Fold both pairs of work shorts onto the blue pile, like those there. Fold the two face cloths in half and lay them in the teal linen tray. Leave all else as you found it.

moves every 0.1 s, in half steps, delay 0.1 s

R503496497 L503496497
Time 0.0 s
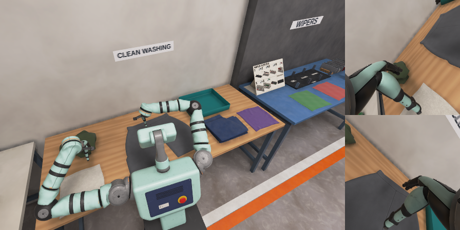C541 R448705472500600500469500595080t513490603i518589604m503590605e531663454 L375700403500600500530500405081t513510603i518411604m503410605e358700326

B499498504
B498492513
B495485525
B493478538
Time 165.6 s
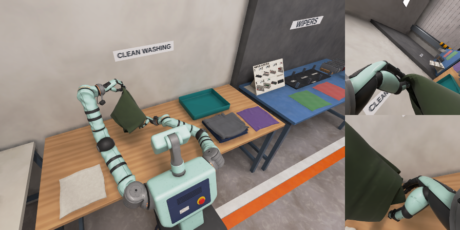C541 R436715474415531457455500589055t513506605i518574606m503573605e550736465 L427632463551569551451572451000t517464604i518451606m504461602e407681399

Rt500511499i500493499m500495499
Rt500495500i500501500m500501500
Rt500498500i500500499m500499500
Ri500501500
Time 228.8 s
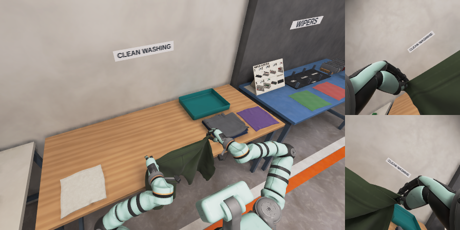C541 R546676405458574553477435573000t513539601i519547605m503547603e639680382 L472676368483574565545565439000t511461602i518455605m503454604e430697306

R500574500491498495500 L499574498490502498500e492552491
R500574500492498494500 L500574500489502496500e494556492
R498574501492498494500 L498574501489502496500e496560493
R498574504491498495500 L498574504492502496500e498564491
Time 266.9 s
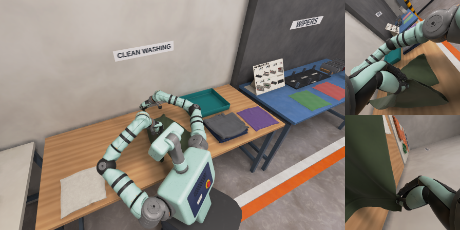C541 R438722527470588537408483465000t513535603i518547605m504545604e539701496 L476697434501600500436501423000t513464604i519454605m503454605e416684368

R477496485 L477496485 B494489500
R477496485 L477498485 B493488501
R475496482 L476498483 B493487500
R478494482 L476496483 B493487500
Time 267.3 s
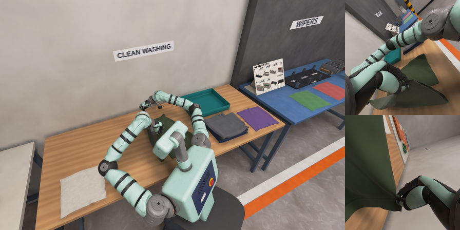C541 R438722527470588537408483465000t513535603i518547605m504545604e539702499 L476697434501600500436501423000t513464604i519454605m503454605e419686367

R476496483 L474496485 B493487500
R473496483 L473496483 B492487500
R472496482e469498497 L472496482 B492487500
R473494483 L473496480 B492486500
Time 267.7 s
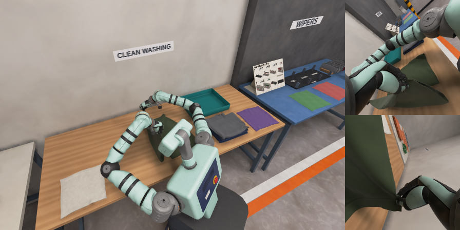C541 R438722527470588537408483465000t513535603i518547605m504545604e540703501 L476697434501600500436500423000t513464604i519454605m503454605e421687366

R472494482 L472496482 B492486500
R473496483 L472498484498500501500 B492486500
R472496482 L472498482 B492485500
R471496480 L472496482 B491485501
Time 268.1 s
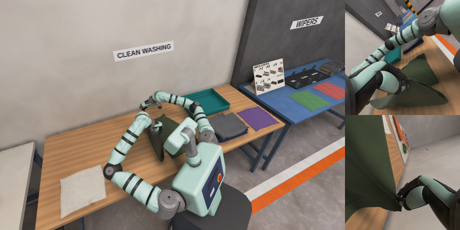C541 R438722527470588537408483465000t513535603i518547605m504545604e541702504 L476697434500600500436500423000t513464604i519454605m503454605e425688364

R472496482 L472496482 B491485501
R472494482 L471496480e489516483 B492485500
R472496482 L469496481 B492485500
R470498483 L470498483 B492486500
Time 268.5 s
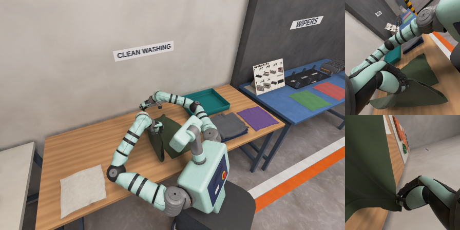C541 R438721527470588537408483464000t513535603i518547605m504545604e541702506 L476697434500600500436500423000t513464603i519454605m503454605e429690363

R472494482 L472496482 B492486500
R472494479 L472496482 B491485500
R473496480 L472496482 B491485500
R476496483 L475496482 B492486500
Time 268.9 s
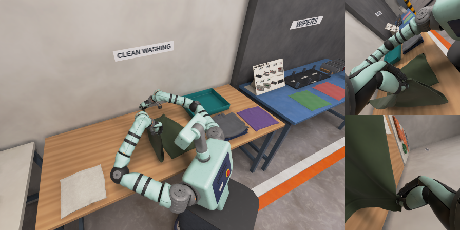C541 R437722527470588537408484464000t513535603i518547605m504545604e542702507 L476697434500600500436500423000t513464603i519454605m503454605e434691362

R473496483 L473498483 B492486500
R470498483 L472498484 B492487500
R473496483 L473496483 B493487500
R476494483 L475496482 B493487500
